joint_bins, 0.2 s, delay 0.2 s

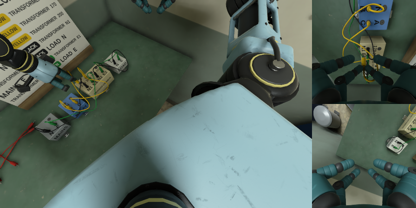R joints 89 63 -63 98 93 -116 -11, 459 -333 324, 0 0 -100, 68 73 0, 33, tips 19 -24 109, 19 24 109, -19 17 131, -19 -17 131. L joints 83 30 -82 84 90 -81 -110, 532 61 179, 4 -25 -97, 96 26 -3, 32, tips 19 24 109, 19 -24 109, -19 -9 129, -19 9 129. Torso joints 766. Base. Head -40 68. Camera 98 -37 591, 29 -24 -93, -64 -76 0

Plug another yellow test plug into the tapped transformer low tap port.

128 128 128 129 128 128 128 74 128 128 128 128 128 128 128 128 128 128 128 128 123 123 128 118 127 131 119 73 128 128 128 128 128 128 128 128 128 128 128 128 128 128 128 128 128 128
